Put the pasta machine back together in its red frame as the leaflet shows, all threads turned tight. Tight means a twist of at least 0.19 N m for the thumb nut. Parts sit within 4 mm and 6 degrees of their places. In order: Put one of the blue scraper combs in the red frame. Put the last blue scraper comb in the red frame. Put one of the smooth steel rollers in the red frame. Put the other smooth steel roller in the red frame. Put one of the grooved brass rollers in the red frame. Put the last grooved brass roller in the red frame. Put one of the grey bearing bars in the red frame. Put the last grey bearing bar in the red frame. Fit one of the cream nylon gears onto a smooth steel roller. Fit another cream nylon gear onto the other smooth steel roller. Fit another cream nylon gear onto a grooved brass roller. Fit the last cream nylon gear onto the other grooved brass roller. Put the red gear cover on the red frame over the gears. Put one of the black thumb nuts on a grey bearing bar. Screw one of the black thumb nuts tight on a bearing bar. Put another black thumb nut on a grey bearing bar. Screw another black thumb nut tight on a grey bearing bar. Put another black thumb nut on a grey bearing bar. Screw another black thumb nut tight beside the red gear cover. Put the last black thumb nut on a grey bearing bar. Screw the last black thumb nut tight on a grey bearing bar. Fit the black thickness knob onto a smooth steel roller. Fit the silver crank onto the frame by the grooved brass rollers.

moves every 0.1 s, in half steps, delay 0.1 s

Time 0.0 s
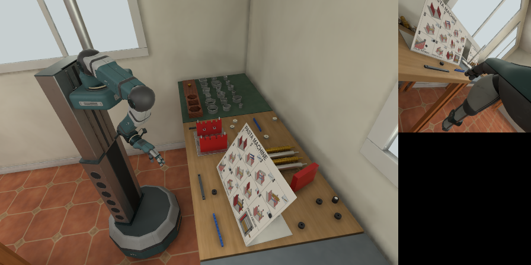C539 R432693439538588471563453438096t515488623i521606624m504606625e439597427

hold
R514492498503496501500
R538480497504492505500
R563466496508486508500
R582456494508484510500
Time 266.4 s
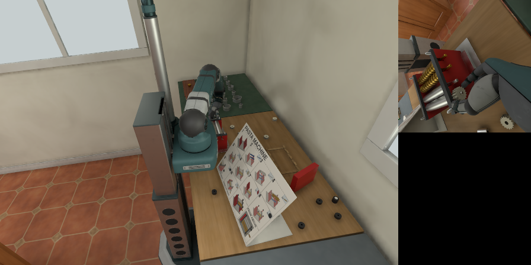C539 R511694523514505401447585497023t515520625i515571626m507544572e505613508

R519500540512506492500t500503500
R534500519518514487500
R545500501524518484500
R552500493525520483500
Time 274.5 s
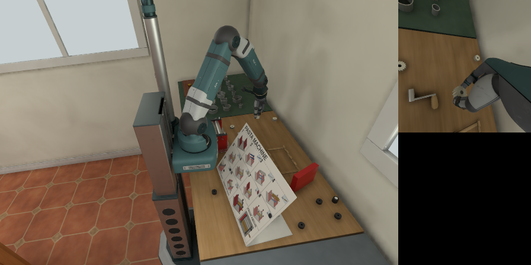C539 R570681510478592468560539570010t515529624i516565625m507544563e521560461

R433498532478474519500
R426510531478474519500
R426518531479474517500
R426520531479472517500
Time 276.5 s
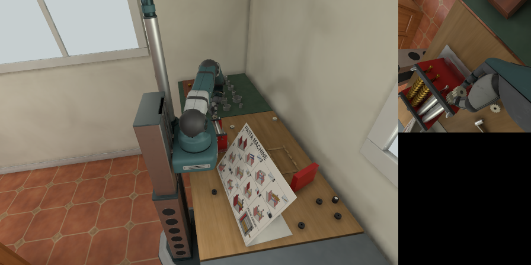C539 R510692530504515401466593513011t516529624i516565625m507545563e504607507

R471510494482488509500
R485506496
R496502497496498502500
hold
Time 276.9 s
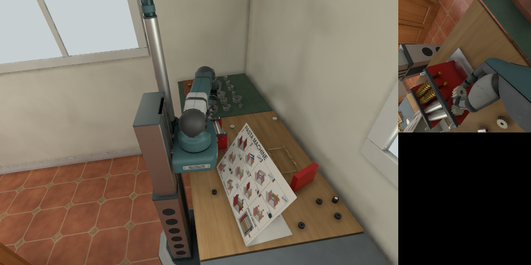C539 R503694529512503401460592498011t516529624i516565625m507545563e499616510

hold
R502500495500498504500
R503498488500494509500
R504498485500496509500
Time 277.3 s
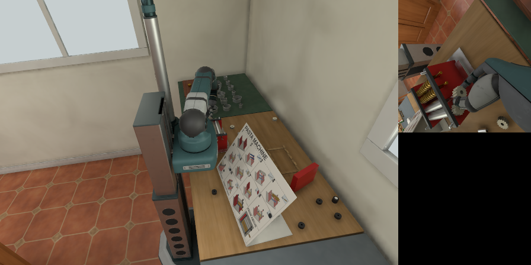C539 R504694529513503401459591497011t516529624i516565625m507545563e499616510

R502498486498498505500
R502500486
R500500487499500503500
R500498491
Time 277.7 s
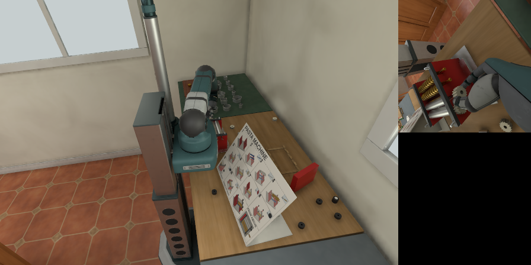C539 R504694525515503401455589496011t516529624i516565625m507545563e500613509

R500500496
hold
hold
R501498493
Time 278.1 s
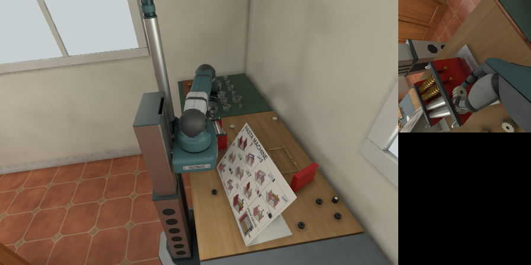C539 R504694525515503401454589495011t516529624i516565625m507545563e500613509

R502498486
R502500481
R503500483
R501500488
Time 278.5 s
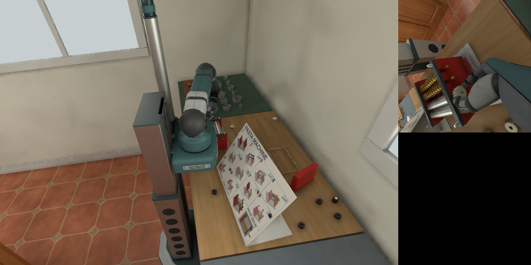C539 R505694522515503401454589496011t516529624i516565625m507545563e500610509

R500500496500500500500
hold
hold
Rt502510497i501490497
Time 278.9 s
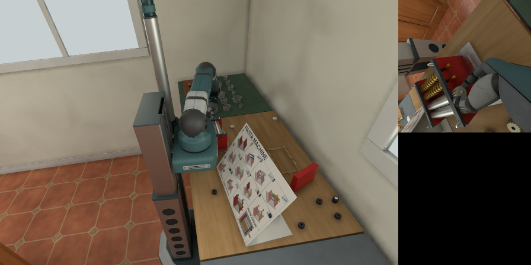C539 R505694521514503401454589496011t516529624i516565625m507545563e501610509

Rt500499500i500499500
Rt500498500i500502500
Rt500496500i500504500
Rt500496500i500504500
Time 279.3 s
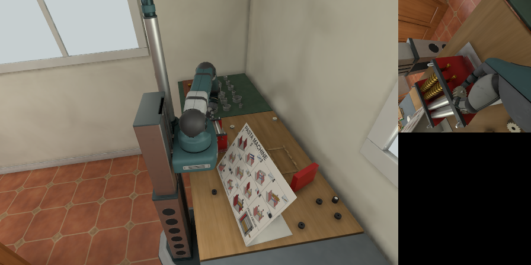C539 R505694521514503401454589496014t515527624i515567626m507545563e501610509

R501498497
Rt500497500
Rt500497500
R500500509
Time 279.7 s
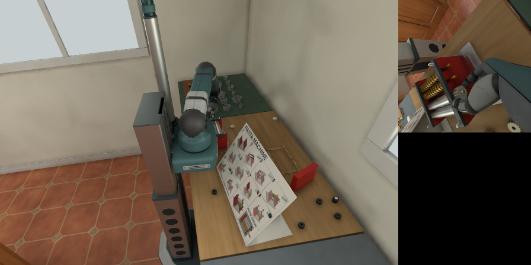C539 R505693521514503401454589496019t515524624i515570626m507545563e501609509

R498500528500498500500t500499500
R498496543504498498500i500501500m500499504
R502492546510502493500m500499506
R510484535516508488500m499500506
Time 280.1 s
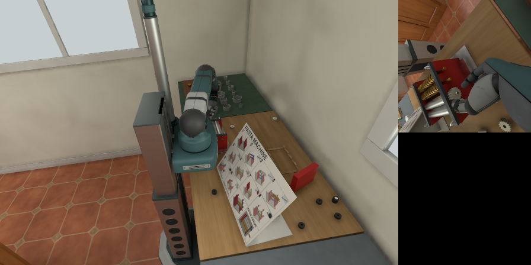C539 R505693528515505401455589497020t515522624i515570626m507544565e500613510

R519476516521514483500m499500506
R523474502524518482500m500500505
R526472499524520482500m500500502
R526472499525520483500m500500502
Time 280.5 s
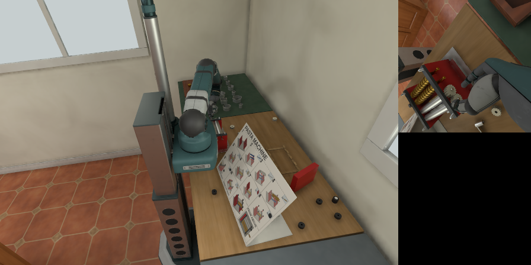C539 R508689531506519402466593516020t515522624i515571626m506544572e502605507

R526474499527520483500m500500502
R525478497527520483500
R525480497525522483500
R525486497524522484500
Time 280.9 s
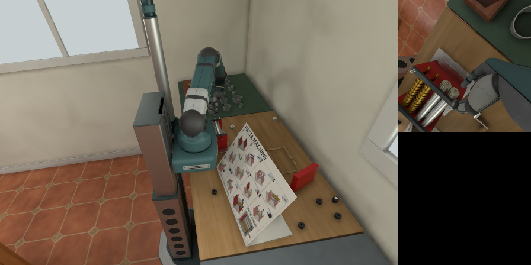C539 R513685530495537407482591537020t515522624i515571626m506544574e505590500

R522492496524522484500
R523494493525522483500
R523494493526522485500
R523494493526522485500
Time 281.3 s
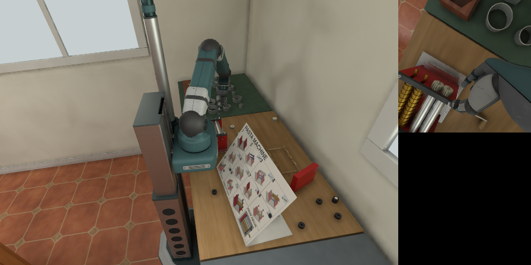C539 R518684530485554417500584554020t515522624i515571626m506544574e506578492

R523496493524524486500
R523496493524524486500
R523496493524524486500
R522496494525524488500
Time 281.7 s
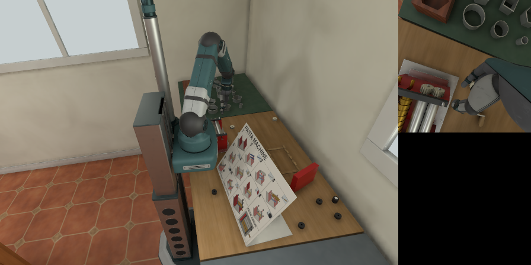C539 R523684529478569431519572567020t515522624i515571626m506544574e507570484

R523496491525524488500
R523496491525522488500
R523498491525522488500
R523498491526524490500
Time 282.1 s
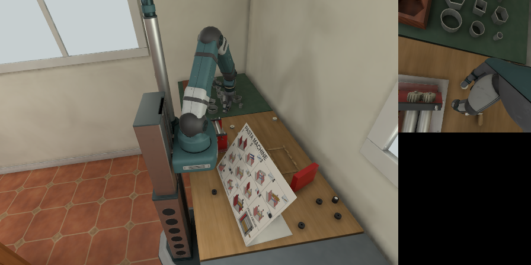C539 R528683528475582449537557574020t515522624i515571626m506544574e507563476

R523498491528524489500
R524504491528522489500
R523512489526522490500
R523524489527524491500
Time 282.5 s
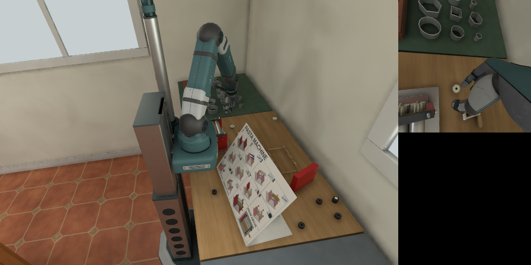C539 R532684528475592471554538575020t515522624i515571626m506544574e506558469

R523532489527524491500
R523538487529522491500
R523540487529522491500
R523540487527522491500
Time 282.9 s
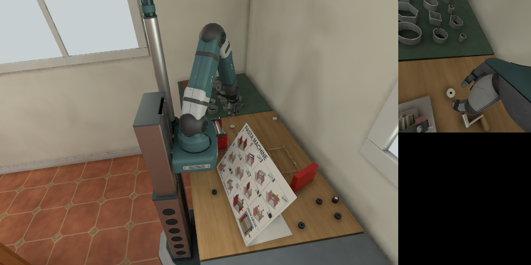C539 R537691526478597495568520571020t515522624i515571626m506544574e509558468

R523540487527520491500
R520536486525518492500
R516528488522514494500
R510518493513510496500
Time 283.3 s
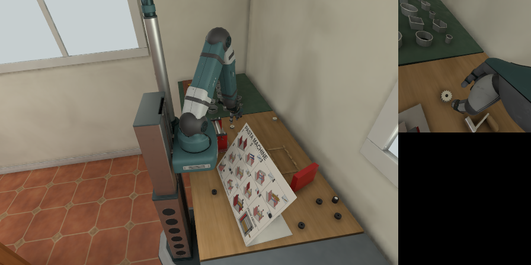C539 R542699525483597516578503562020t515522624i515571626m506544574e514563473

R505508497
hold
hold
hold
R492516511503500501500t500496501i500504500
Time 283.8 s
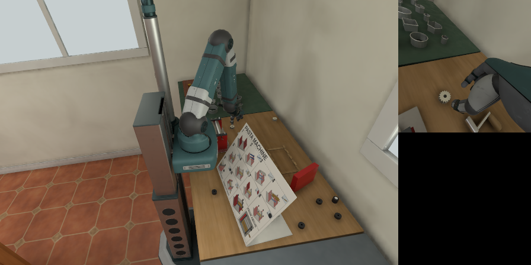C539 R543701524485597520580500560020t515522624i515571626m506544574e517566475

R484532521505500502500
R483540524504500505500t500496500
R486540518504500503500
R492534511
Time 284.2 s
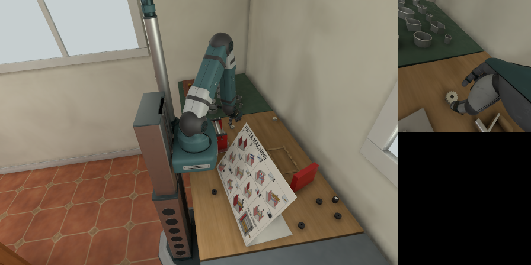C539 R540706528483596522580500560026t515519625i516575626m506544574e518571480

R495526504
R498520501
R500518500
R500510500
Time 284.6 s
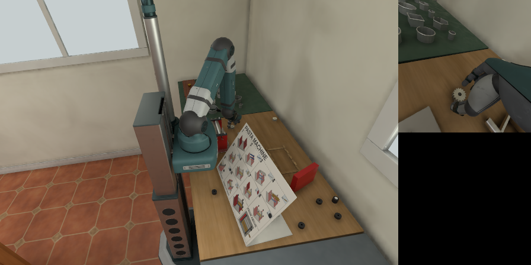C539 R539712529483596523580500560027t515518624i515575626m506544574e520576484

hold
hold
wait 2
Rt500506500i500494499
hold
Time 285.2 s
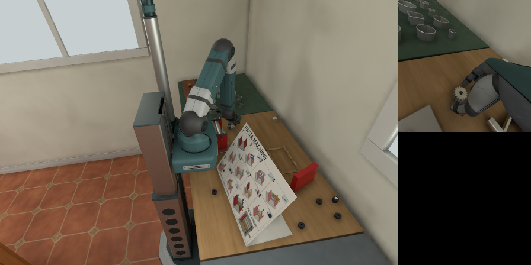C539 R539713529483596523580500560027t515518624i515575626m506544574e520577485

Ri500495500
Rt500504500i500496500
Rt500503500
Rt500503500i500496500
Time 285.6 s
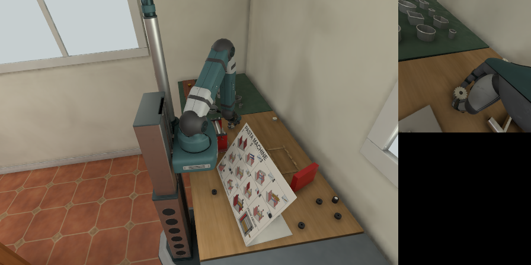C539 R539713529483596523580500560017t515524624i516569625m506544574e520577485

Rt500504500i500496500
Rt500504500i500496500
Rt500501500i499500500
Rt500506498i500494498m500500499
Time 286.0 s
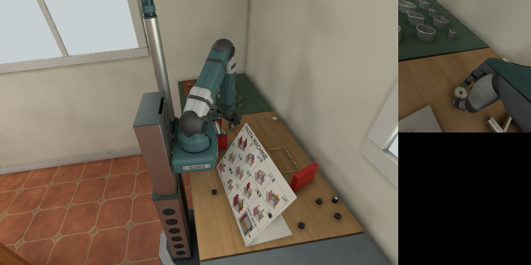C539 R539713529483596523580500560013t515527624i516566626m506544574e520577485

Rt501513496i502486496m500500497
Rt501519494i503481493
Ri503482494m500500497
Ri503482494m500500497
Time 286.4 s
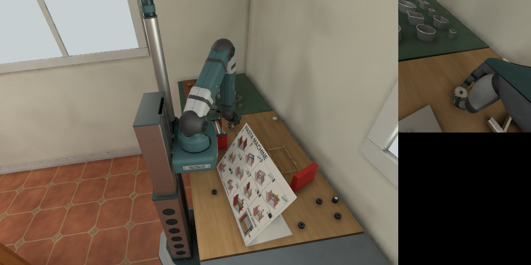C539 R539713529483596523580500560011t515528624i515564625m507544572e520577485

R500494500m500500497
R500484500t502518495m500500497
R499470498
R499460498m500500497
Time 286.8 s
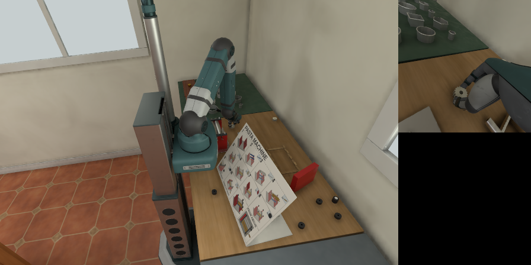C539 R539711529483596524580500560011t515528624i516564625m507544568e519576484

R500454500
R500456500m500500497
R500466500
Rm500501497
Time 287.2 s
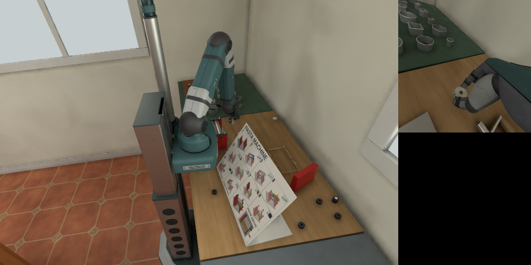C539 R539702529483596524580500560011t515528624i516564625m507544565e515567477

hold
hold
hold
R498498501
hold
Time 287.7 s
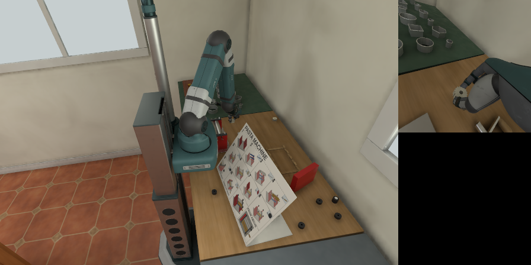C539 R539701529483596523580500560011t515528624i516564625m507545563e515567477

hold
hold
R495490503495498503500
R487480504487494506500
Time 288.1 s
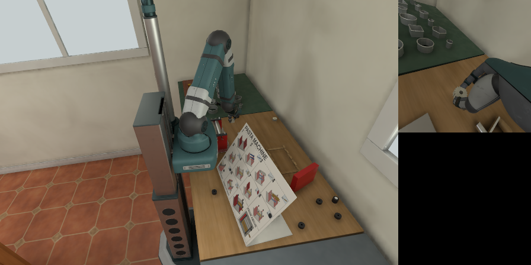C539 R539701529482596523580500561011t515528624i516564625m507545563e515567477

R478466506479490508500
R475458508474486510500
R471450509470484512500
R468450511468482513500
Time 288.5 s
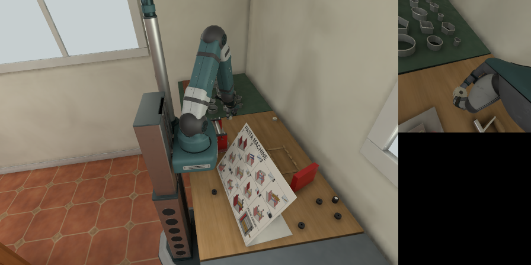C539 R534694530475597506574515566011t515528624i516564625m507545563e510561472

R467454509468482513500
R467460509467482514500
R467474509467482514500
R466488508468480513500
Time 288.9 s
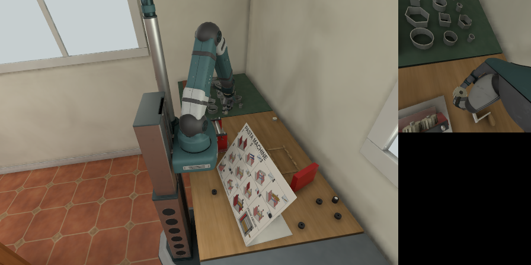C539 R527684531468593480563537568011t515528624i516564625m507545563e505557468

R465498506468480513500
R467502505468482513500
R467504505468482513500
R467504505468482513500
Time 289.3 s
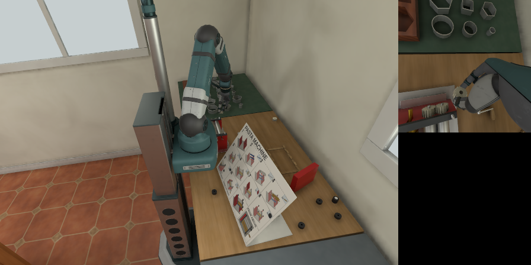C539 R520684531464582455550557565011t515528624i516564625m507545563e504561474

R469504504468482513500
R468504502468482513500
R468504502468482513500
R470504501468482513500
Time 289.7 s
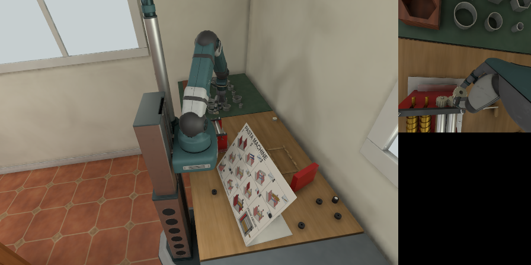C539 R513684531465566433535575555011t515528624i516564625m507545563e503568483

R470506501468480513500
R470508501468480513500t503518494
R469514499468482513500
R470520497467484514500
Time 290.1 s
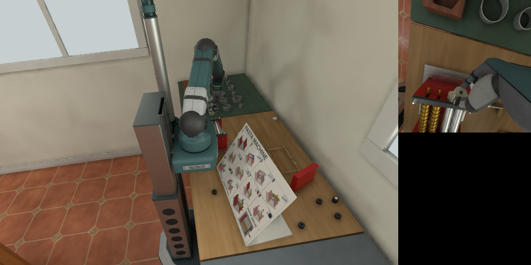C539 R505685530471542414519590538011t516529624i516564625m507545563e501581495

R471528496467484514500
R471532496468482513500
R471532494468484513500
R471530494470486512500
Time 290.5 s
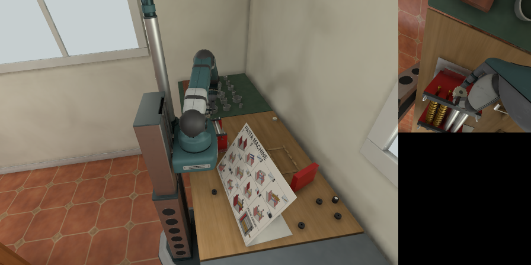C539 R499689529479521405508598520011t516529624i516564625m507545563e499593503

R475528494476488509500
R482522495482490509500
R491510495489494505500
hold
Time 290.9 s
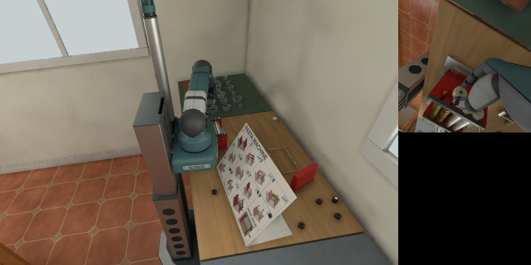C539 R495694528486504401500600504011t516529624i516564625m507545563e496607509

R502500499
hold
R502500499
R503500492499500503500
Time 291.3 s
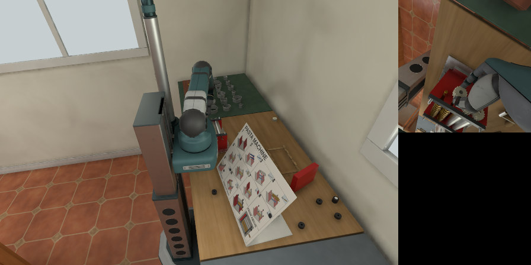C539 R495694528486503401500600503011t516529624i516564625m507545563e496608509

R504500485495498504500
R503500483
R502500486499500503500
R502500486
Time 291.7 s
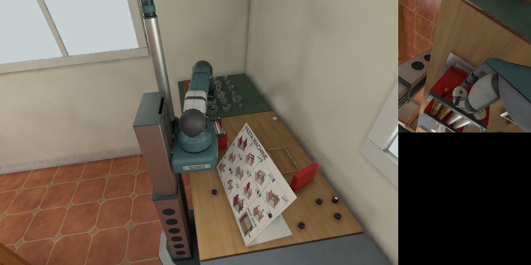C539 R496694525487501401498600501011t516529624i516564625m507545563e496608509

R501500488
R501500493
hold
hold
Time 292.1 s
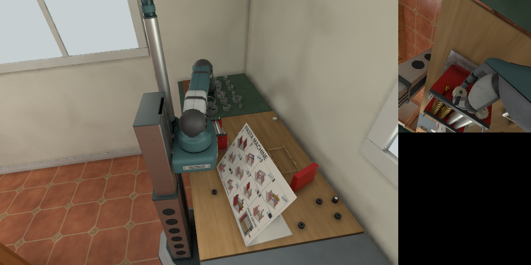C539 R496694524487501401497600501011t517529624i516564625m507545563e497606508

R501500493t500517495
R502500486
R502500481
R501500484500500500500
